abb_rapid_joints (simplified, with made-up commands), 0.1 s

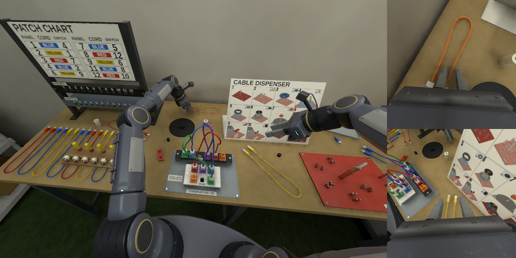R joints 16 10 12 96 16 58 -74, 487 -197 178, 30 55 -78, 87 -50 -1, 40. L joints 11 66 25 33 -16 71 -63, 728 185 24, 24 -44 -87, -88 -48 0, 20. Torso joints 440. Base. Camera 51 18 594, 66 15 -73, 22 -97 0
T_ROB_R: MoveAbsJ [16.1,10.0,12.3,95.8,15.9,58.2,-73.9], v10, fine, tool0;
T_ROB_R: g_MoveTo 39.9;
T_ROB_L: MoveAbsJ [11.0,65.5,25.0,32.5,-16.3,70.5,-63.0], v10, fine, tool0;
T_ROB_L: g_MoveTo 19.9;
Set_torso [440.1];
Set_base [0.0,0.0,0.0];

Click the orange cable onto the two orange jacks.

T_ROB_L: MoveAbsJ [11.4,65.5,25.0,33.8,-16.3,69.2,-63.1], v60, fine, tool0;
Set_base [-0.2,-0.1,0.0];
